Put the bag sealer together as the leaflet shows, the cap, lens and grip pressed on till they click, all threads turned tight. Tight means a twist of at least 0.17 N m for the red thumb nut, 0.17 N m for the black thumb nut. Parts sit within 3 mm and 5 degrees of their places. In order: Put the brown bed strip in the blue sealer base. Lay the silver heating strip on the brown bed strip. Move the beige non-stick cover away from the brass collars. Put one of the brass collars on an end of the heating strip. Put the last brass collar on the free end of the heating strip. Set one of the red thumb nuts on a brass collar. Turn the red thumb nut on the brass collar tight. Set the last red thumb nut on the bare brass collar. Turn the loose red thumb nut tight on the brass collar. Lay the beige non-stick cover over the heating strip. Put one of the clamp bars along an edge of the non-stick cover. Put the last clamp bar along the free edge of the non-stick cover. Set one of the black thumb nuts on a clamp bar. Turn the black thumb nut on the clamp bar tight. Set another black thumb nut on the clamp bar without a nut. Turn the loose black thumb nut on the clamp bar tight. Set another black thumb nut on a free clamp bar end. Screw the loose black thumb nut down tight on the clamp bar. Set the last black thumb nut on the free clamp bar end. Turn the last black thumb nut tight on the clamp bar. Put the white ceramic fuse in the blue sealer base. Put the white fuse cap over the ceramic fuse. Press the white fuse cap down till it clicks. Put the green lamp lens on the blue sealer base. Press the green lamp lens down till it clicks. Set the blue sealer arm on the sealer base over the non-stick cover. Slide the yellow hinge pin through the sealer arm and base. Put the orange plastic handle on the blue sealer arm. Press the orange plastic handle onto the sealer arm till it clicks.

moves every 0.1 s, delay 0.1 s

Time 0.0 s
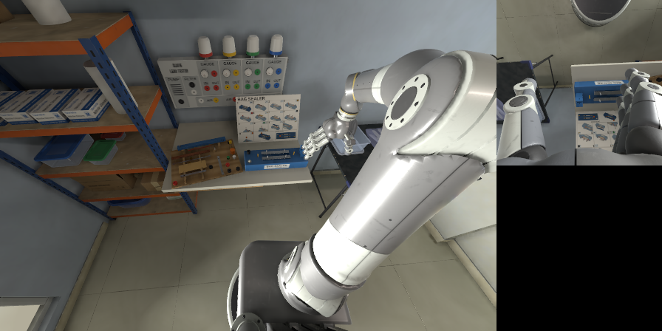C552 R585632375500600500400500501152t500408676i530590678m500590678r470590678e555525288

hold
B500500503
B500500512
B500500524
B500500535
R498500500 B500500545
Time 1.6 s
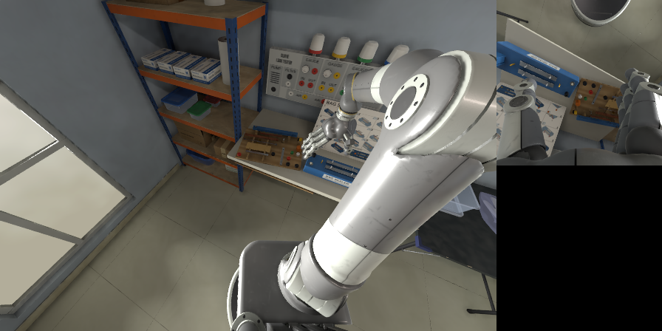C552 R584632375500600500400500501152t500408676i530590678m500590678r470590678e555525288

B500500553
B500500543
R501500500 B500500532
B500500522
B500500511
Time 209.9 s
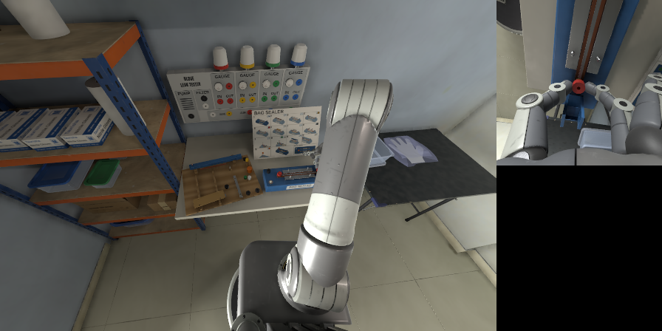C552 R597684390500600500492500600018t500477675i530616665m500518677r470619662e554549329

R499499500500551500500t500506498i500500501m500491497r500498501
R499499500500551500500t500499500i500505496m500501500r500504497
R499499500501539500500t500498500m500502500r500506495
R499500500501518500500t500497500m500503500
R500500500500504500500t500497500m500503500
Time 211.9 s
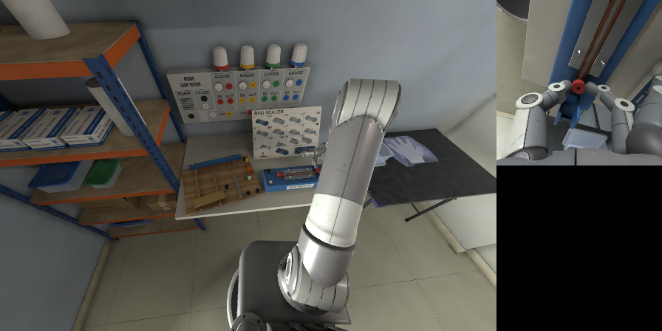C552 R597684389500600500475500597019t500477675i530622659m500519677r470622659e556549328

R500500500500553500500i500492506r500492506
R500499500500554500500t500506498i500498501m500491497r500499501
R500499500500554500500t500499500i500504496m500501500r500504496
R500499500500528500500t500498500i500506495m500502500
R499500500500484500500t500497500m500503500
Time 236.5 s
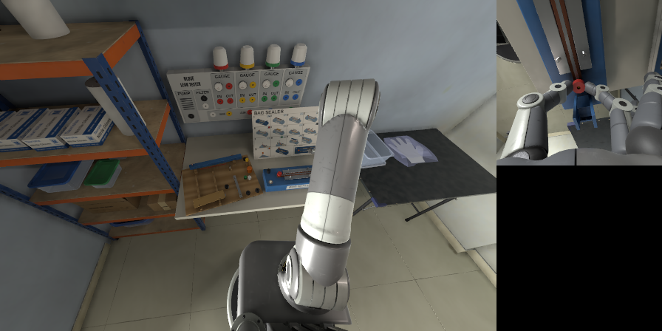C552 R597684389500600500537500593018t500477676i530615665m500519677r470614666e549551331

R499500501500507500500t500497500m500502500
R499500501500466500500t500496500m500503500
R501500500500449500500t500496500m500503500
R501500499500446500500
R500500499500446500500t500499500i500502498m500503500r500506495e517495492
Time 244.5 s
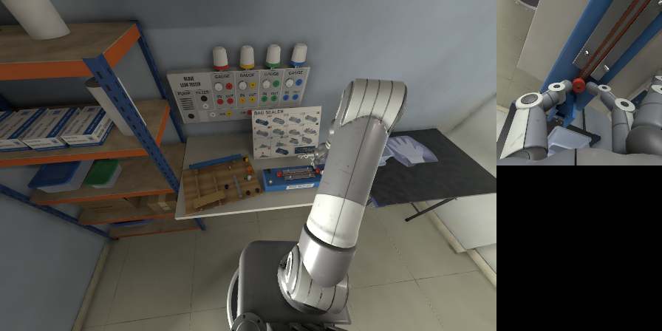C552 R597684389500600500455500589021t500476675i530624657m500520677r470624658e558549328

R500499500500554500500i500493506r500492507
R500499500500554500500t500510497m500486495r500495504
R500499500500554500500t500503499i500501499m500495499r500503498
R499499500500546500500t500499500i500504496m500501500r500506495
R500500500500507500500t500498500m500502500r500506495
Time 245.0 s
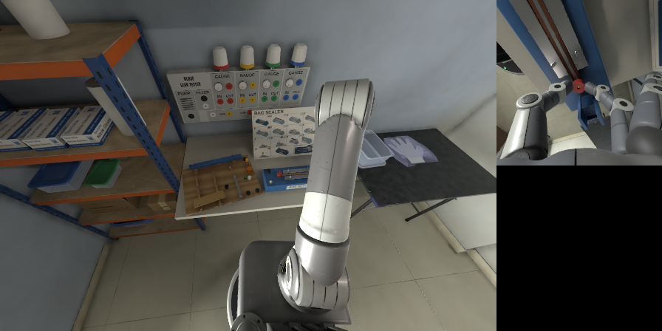C552 R597684390500600500554500584020t500476675i530618663m500520677r470617664e548551332

R501501499500466500500t500497500m500502499
R501500499500449500500e516495493
R500499500500446500500i500504497m500498501r500505496
R499500501500446500500t500505499i500501499m500494499r500503497
R501500500500454500500t500510497i500494505m500486495r500498501
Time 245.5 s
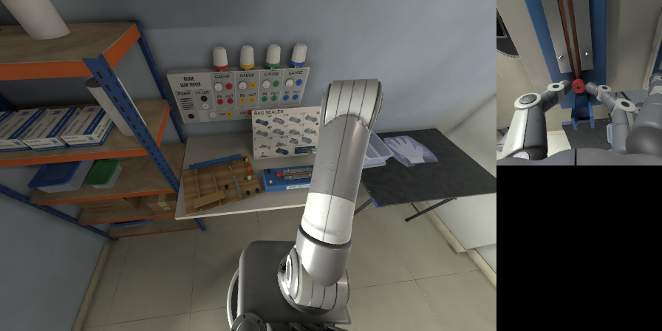C552 R597684390500600500487500599024t500474675i530624658m500521677r470622659e557549328

R501499500500492500500t500500501i500501499m500501501r500502498
R500499500500532500500t500503499i500501499m500494498r500501500
R499500500500549500500t500508498i500496503m500485495r500494505
R499500500500551500500m500486495r500493505
R500500500500551500500t500502499i500498501m500497499r500499501
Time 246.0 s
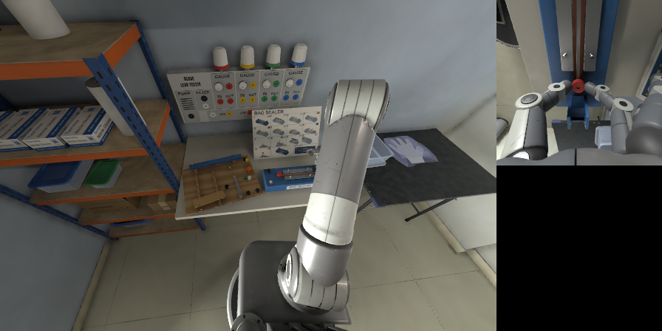C552 R597684390500600500513500599018t500476675i530620661m500518677r470619662e552550330

R500500500500547500500t500498500i500503497m500503500r500507494e480507509
R502500499500529500500t500497500m500505500
R502500498500510500500t500496500i500503498m500504500
Rr500505496
Ri500502499m500503501
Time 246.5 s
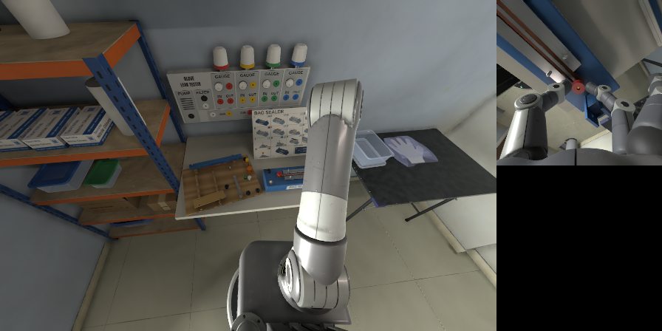C552 R597684390500600500564500577026t500473675i530622659m500523677r470619662e547552333

Ri500502499m500503501r500505496
Ri500502498
R500500500500489500500
R500500500500470500500t500500501i500501499
R501500500500458500500i500503497r500502498
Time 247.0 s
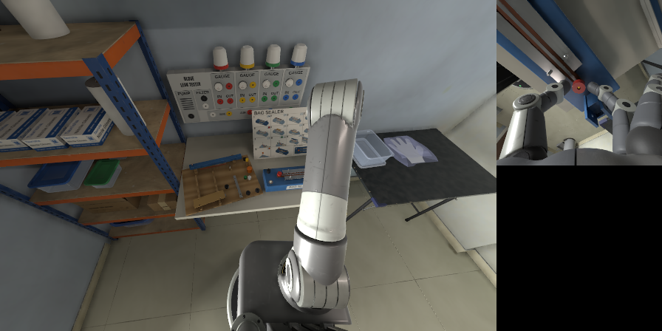C552 R597684390500600500552500585030t500472675i530621661m500526678r470623659e549551331

R501499500500454500500i500503497
R500499500500461500500i500504496
R499500500500475500500i500503497
R500501500500488500500i500503497r500503497
hold
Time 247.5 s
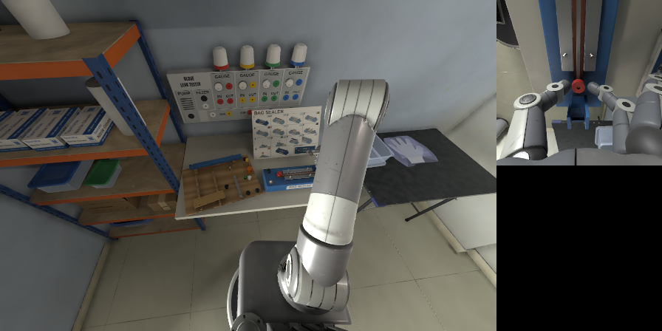C552 R597684390500600500488500599030t500472676i530620661m500526678r470623659e556549329

R500500500500500500500i500503497
Rt500505500i500506495m500496500r500502498
Rt500506500m500495500
Rt500506500m500495500
Rt500501500m500495500
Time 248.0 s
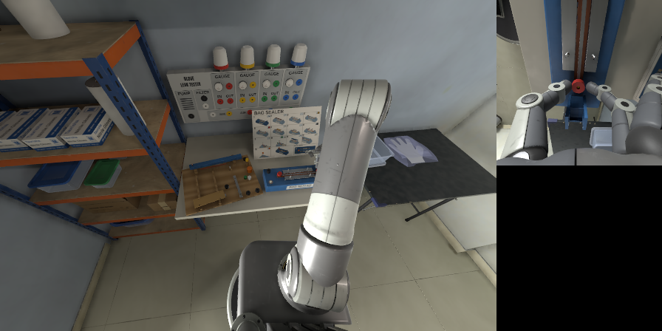C552 R597684390500600500486500599023t500476676i530623658m500521678r470622660e556549329

Rt500508497i500499500m500489496r500502498
Rt500517493i500496504m500476489r500498502
Rt500522490i500492506m500471485r500494505
Ri500492506r500492506
R500499500500501500500t500523490i500492506m500469484r500492506
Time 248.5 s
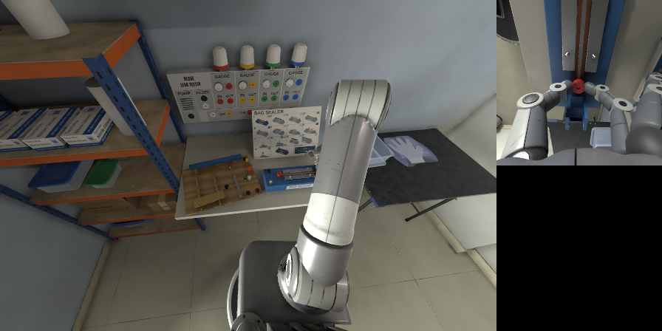C552 R597684390500600500487500599017t500478675i530615665m500518677r470616664e556549329

R500499501500509500500t500525489i500492505m500466482r500493505
R500499501500517500500t500526488i500492505m500465481r500493505
R499499500500520500500i500492505r500494504
R499499500500520500500i500492505m500466482
R500499500500521500500t500525489i500493504r500499500
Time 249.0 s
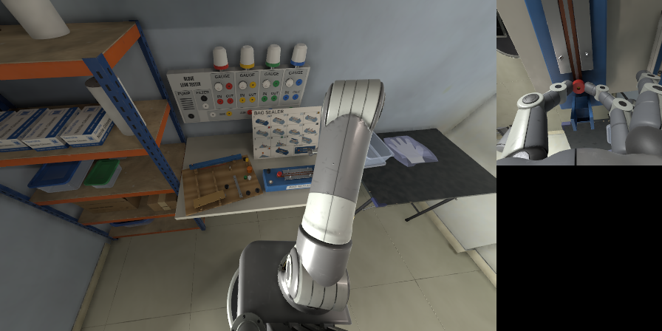C552 R597684390500600500515500599016t500478675i530604672m500518677r470606671e553550330

R500499501500520500500r500499500
R500499501500512500500r500498501
Ri500498501r500495503
hold
hold
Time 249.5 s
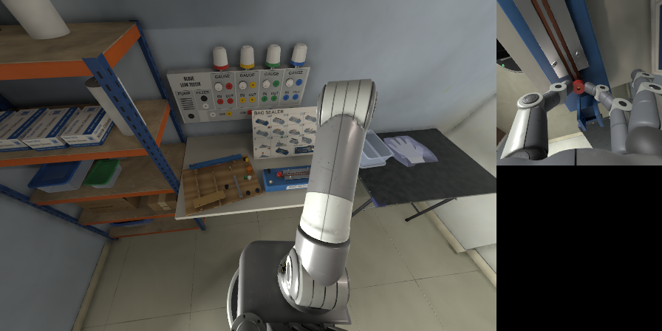C552 R597684390500600500533500594016t500478675i530599675m500518677r470602674e552550331

R500499500500511500500
R500499500500520500500
R500499500500523500500e487503505
R500499500500522500500
R500499501500514499500
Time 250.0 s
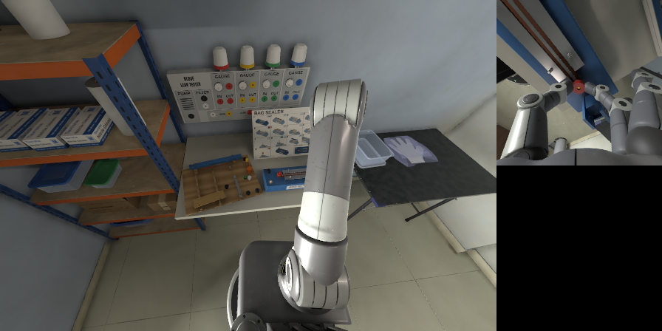C552 R597684389500600500560500580017t500478675i530598675m500518677r470601674e547552332

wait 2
Rt500519492i500499500m500473487
Rt500507498m500490497
Rt500499500i500501500m500501500
Rt500498500i500501500m500502500
Rt500497500m500503500
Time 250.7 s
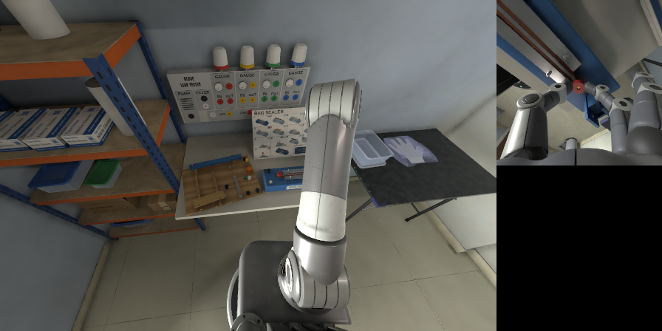C552 R597684390501600500563500577020t500476676i530599675m500520677r470601674e546552333

R500500500t500497500m500503500
Rt500496499i500513492m500505500r500512493
Rt500497500i500519488m500505501r500514491
Ri500519487r500512492
Ri500513490r500509493
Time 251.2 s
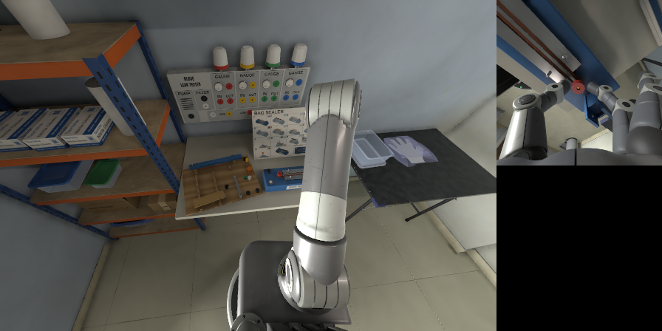C552 R597684390501600500564500577031t500471676i530615665m500526678r470613667e546552333

Ri500509493m500501500r500510492
Ri500506495m500501500r500509492
Rr500507494
hold
Ri500501499
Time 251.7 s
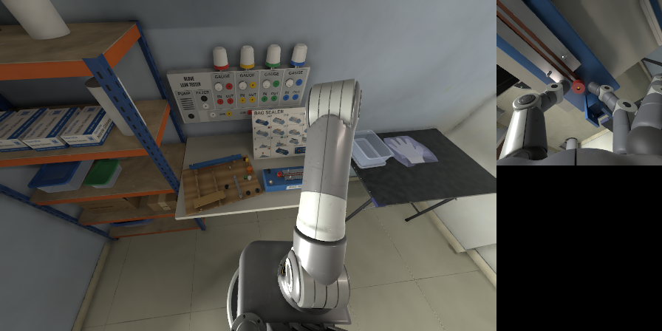C552 R597684390501600500564500577032t500471676i530624657m500527678r470625657e546552333

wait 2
R500500500500477500500t500501500m500499500
R500500500500454500500t500504500m500496500
R501499499500448501500t500505500m500495500
R500499500500451500500t500505500m500495500
R500500500500470500500t500505500m500495500
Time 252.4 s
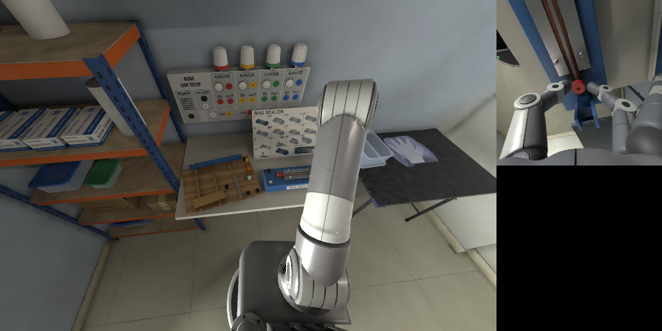C552 R597684390500600500504500600026t500474676i530625657m500523678r470625657e555549329

R500500500500492500500t500503499i500499501m500495498r500499501
R500500501500508500500t500514495i500495504m500479491r500496503
R500500501500517500500t500524489i500493506m500464481r500493506
R500499500500521500500t500529486i500493506m500460477r500493506
R500499500500521500500t500531485i500492506m500458476r500492506
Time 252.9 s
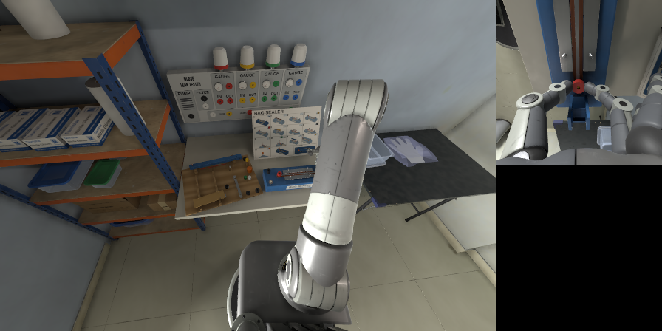C552 R597684390500600500503500600018t500477675i530620661m500518677r470620661e554550330

R499499500500521500500i500492506r500492506
R499499500500520500500i500492506m500457475r500492506
R497499501500512500500i500492505m500459476r500492505
R497499501500504500500t500529486i500492505m500460477r500492505
hold
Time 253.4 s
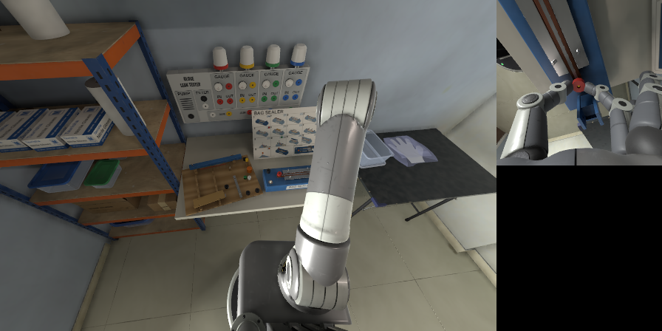C552 R598684389501600500533500594016t500478675i530608670m500517677r470608670e551550331

Rt500528487i500494504m500461479r500493504
R497499502500502501500
R497499502500510501500
R497499501500518500500i500500499m500462479r500497501
R497499501500522500500t500527487i500502499m500463480
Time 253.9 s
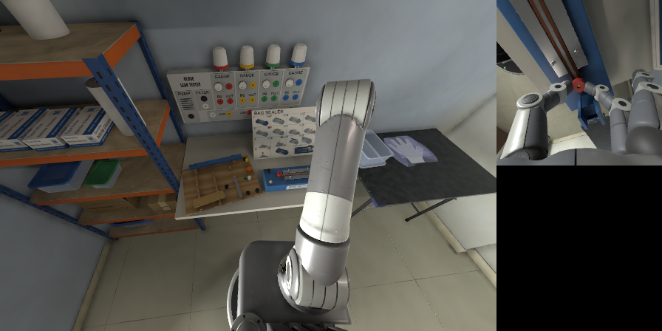C552 R598684390500600500543500590016t500478675i530601674m500517677r470600674e550551331

R498499501500521500500i500501499r500497501
R499499501500513500500t500526488i500498501m500464481r500496501
R499499501500505500500i500499500
Ri500498501r500498501
hold
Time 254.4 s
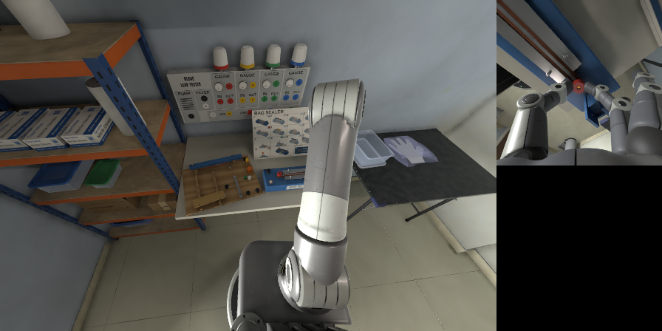C552 R597684390500600500563500578016t500478675i530600674m500518677r470594676e548551332

Rt500520492i500498501m500472487
Rt500507498i500500499m500490497
Rt500499500i500501499m500501500
Rt500498500m500502500
Rt500497500m500503500
Rt500497500m500503500
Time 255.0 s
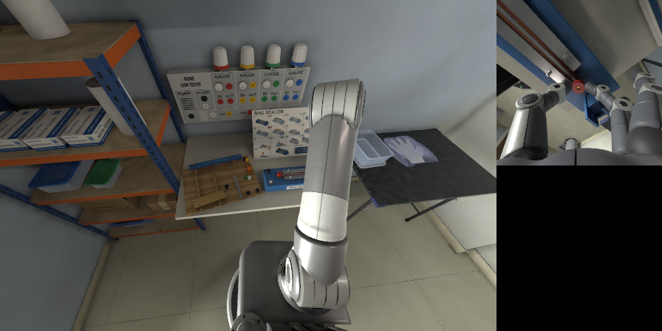C552 R597684390500600500563500577023t500474676i530600674m500520678r470594676e548551332

Rt500496500i500512493m500506500r500515492
Rt500496500i500518489r500519489
Rt500498500i500518488r500520488
Ri500513490r500515489
Rr500512491
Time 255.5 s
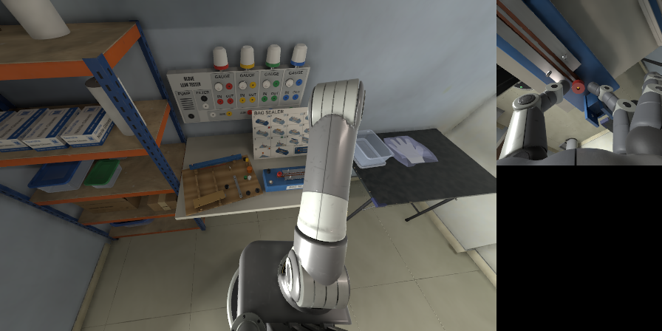C552 R597684390500600500564500577032t500471676i530619662m500526678r470616664e548551332

Ri500505496
Rr500505496
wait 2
R500497500
R499492500
R496484499500499500500
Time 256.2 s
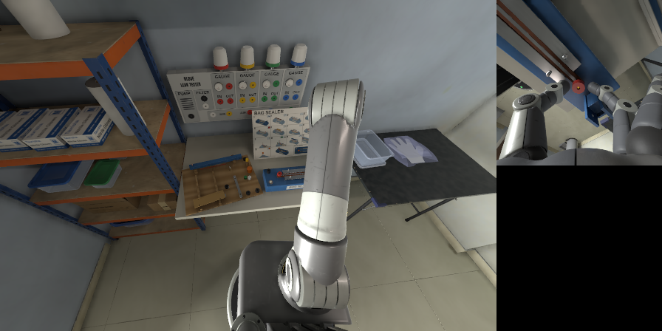C552 R597683390500600500564500577032t500471676i530624657m500526678r470624657e547551331

R491479498500498500500t500496500m500505500e490489490
R481477496499496501500t500487500i500500499m500514500
R471479494498493501500t500482500m500518500
R462484491498492501500i500501499
R455490490498491501500m500508500
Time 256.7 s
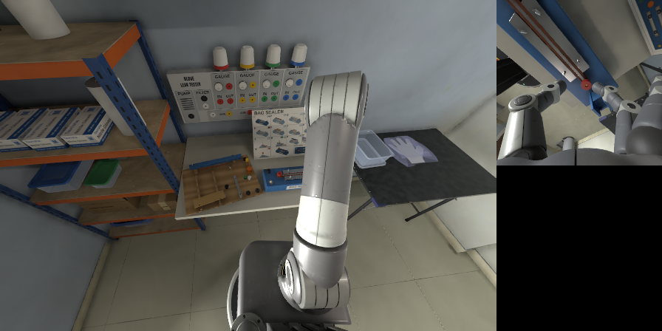C552 R587672387499600499557501582059t500458676i530624657m500540678r470624657e540542323

R451496489498490501500
R449499489498489501500
R448500489497489502500
R448500489497490502500
R449500489498490501500
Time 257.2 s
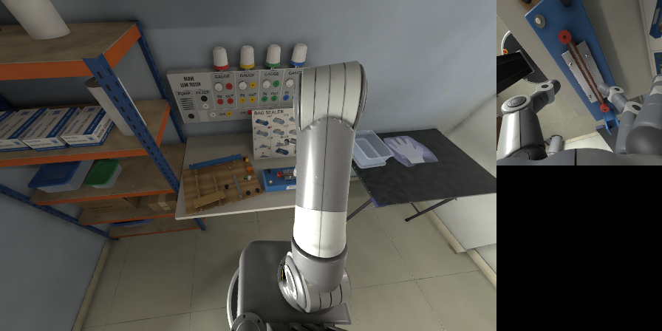C552 R559670381498600495540505592069t500453676i530625657m500545678r470624657e531536314

R448500488498490501500
R448500488497490501500
R448500489497490501500e482498491
R449500489498490501500e482499491
R448500488498490501500
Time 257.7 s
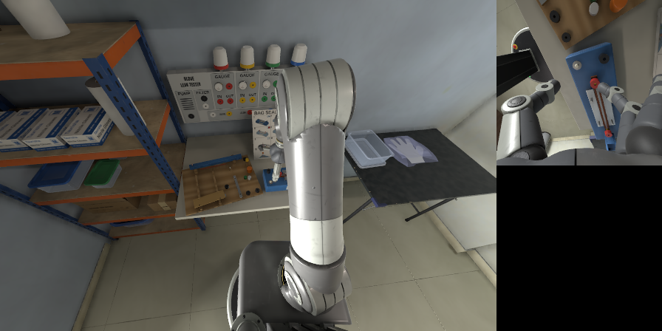C552 R530670374498600491521510597069t500453676i530625657m500545678r470624657e521534308

R449500488498490501500
R449501489498490501500
R448500489497490501500
R448500489497490501500
R448500489498490500500
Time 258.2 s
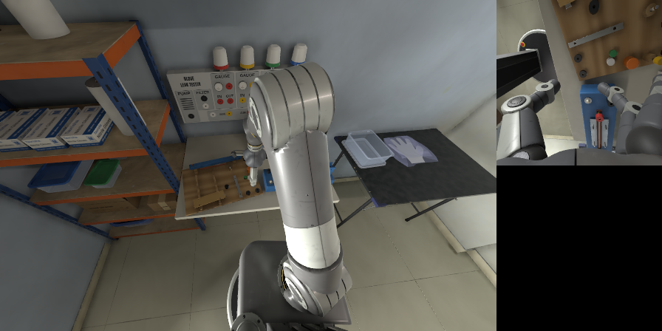C552 R501670367500599486501514599069t500452676i530625657m500545678r470624657e513535305

R449500488498490500500
R449501488498490501500
R450504489498490501500
R452510490498490500500
R455517490498490500500e473517506
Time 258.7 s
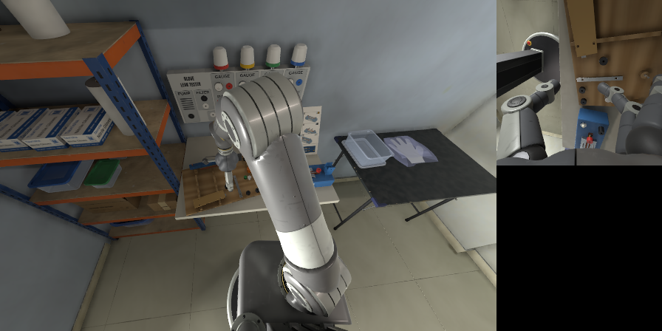C552 R473671361503598483482518597069t500452676i530625657m500545678r470624657e501540305

R459525491498490500500
R464530492498491500500
R472530494499492501500
R479526495499494501500
R487518496500496501500
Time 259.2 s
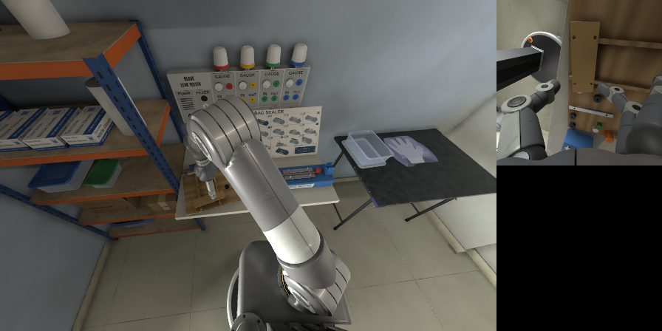C552 R453686356508598480465522591069t500452676i530625657m500545678r470624657e488553311

R493511498
R498504500
R500501501500500500500
hold
hold
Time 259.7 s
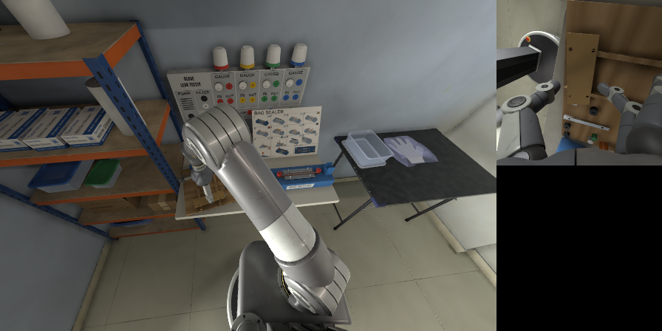C552 R450691355508598480463522590069t500452676i530625657m500545678r470624657e486555312

R501503499
R502506499
R502511499
R501514499
R501514498
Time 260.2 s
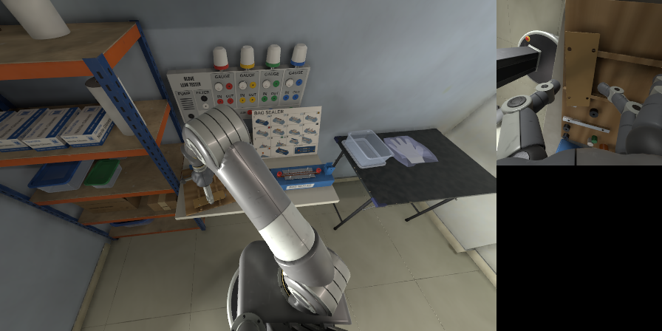C552 R450694355508598480463522590069t500452676i530625657m500545678r470624657e485557313

R501512498500500499500
R501508498
R500504499
hold
Rm500501501
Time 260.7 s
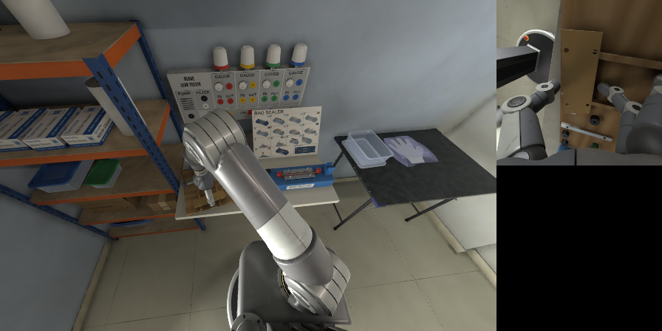C552 R451699355509598480463522590069t500452676i530625657m500545677r470624657e484559314

hold
Rt500504500m500496501
Rt500505500m500495500
Rt500505500m500495500
Rt500505500m500495500
Rt500505500m500495500
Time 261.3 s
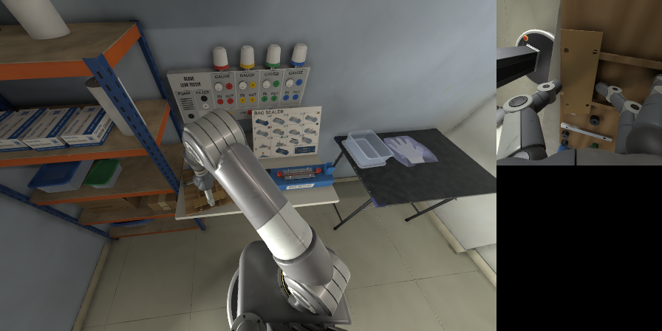C552 R451699354509598480463522590061t500457676i530625657m500541678r470624657e484559314

Rt500505500
Rt500503500i500499501m500496500r500499501
Rt500506499i500494505m500490499r500495504
Rt500509498i500493506m500485497r500493506
Ri500493506r500492506
Rt500511498i500492506m500484497r500492506
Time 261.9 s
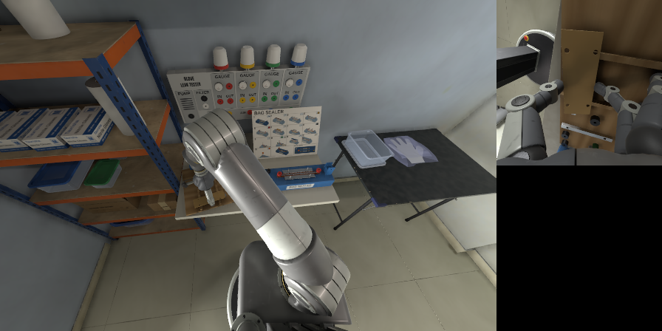C552 R451699354509598480463522590054t500460676i530620661m500537678r470619661e484559314

Ri500492506r500492506
Ri500492506r500492505
Ri500492505r500492505
Ri500492505m500484496r500492505
Ri500492505r500492505
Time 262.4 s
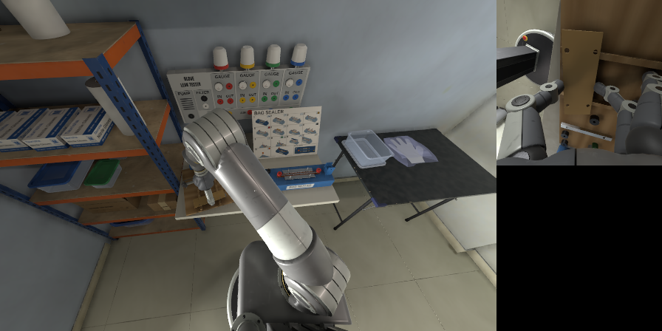C552 R451699355508598481463521591054t500460676i530612667m500537678r470611667e484558314

Ri500492505r500492505
Ri500492505r500492505
R501498499i500492505r500492505
R501494498i500492505r500492505
R502486499i500493504r500492504
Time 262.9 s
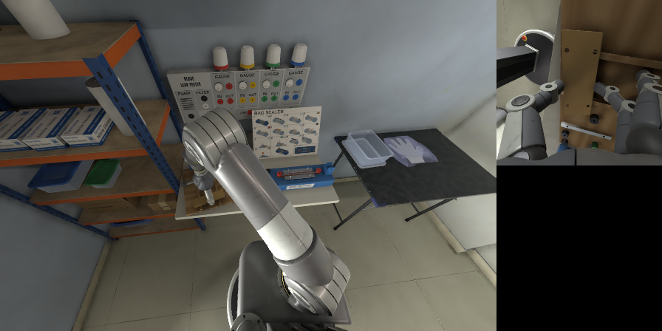C552 R451697354508598481463521590053t500460676i530603673m500537678r470602673e484557313

R504478501499501500500
R510471503
R517467504501501500500i500498501r500497501
R525465506502502501500
R532465508502503501500
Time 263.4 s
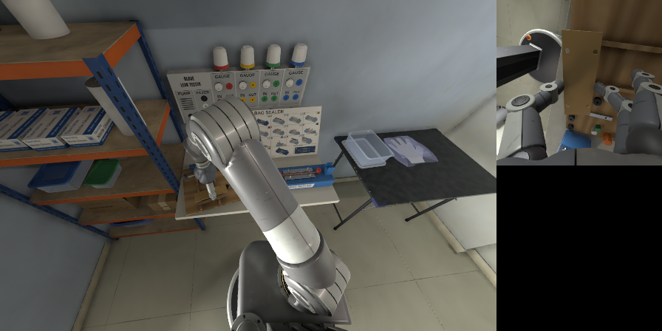C552 R458681356507598482465519592053t500460676i530598675m500537678r470595676e493546308

R539470510502503501500
R544478511502503501500
R548487512502503500500
R550493512502503500500e519490497
R551498513502503501500e518493499
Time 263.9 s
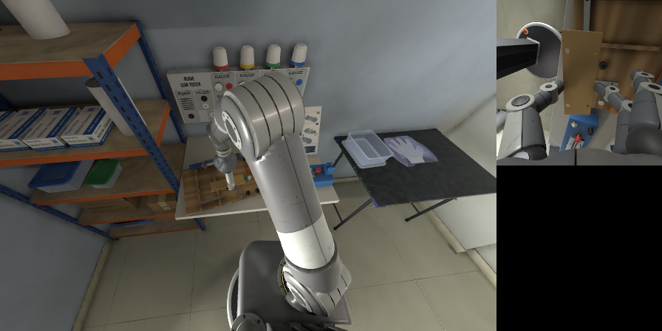C552 R483671363504599486470514594053t500460676i530598675m500537678r470594676e508536304

R552500513502503501500
R553500514502503500500
R552500514503503500500
R553500513503503500500
R553499513503503501500
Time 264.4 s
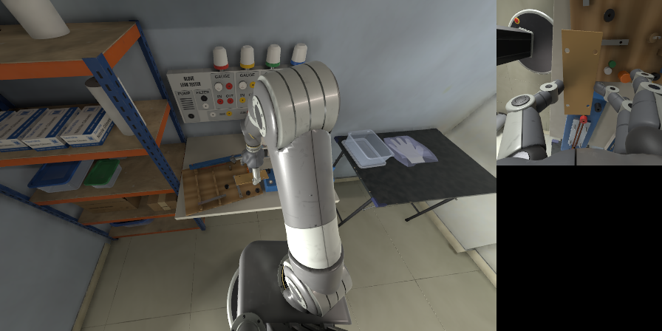C552 R512670371501600491476509597053t500460676i530598675m500537678r470594676e519534306

R553500513503503501500
R553500513503503500500
R552500513503503500500
R552500514503503500500
R553500514503503500500
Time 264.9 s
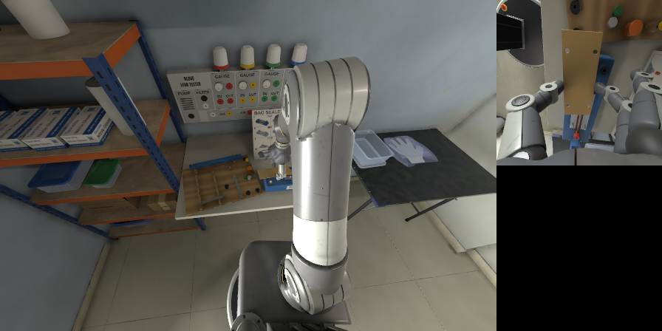C552 R541671378499600496481503598053t500460676i530598675m500537678r470594676e530534310

R552501513503503500500
R550504512503503500500
R546508511503503500500e516509516
R538512510503503500500e514510516
R528515507502502500500e513510514
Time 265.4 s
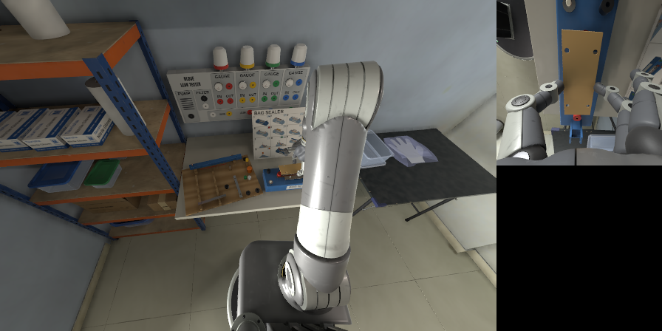C552 R568674385498600501487499599053t500460676i530598675m500537678r470594676e540538318

R516513504e509508510
R507510501501501500500e504505506
R503505500e501502503
hold
hold
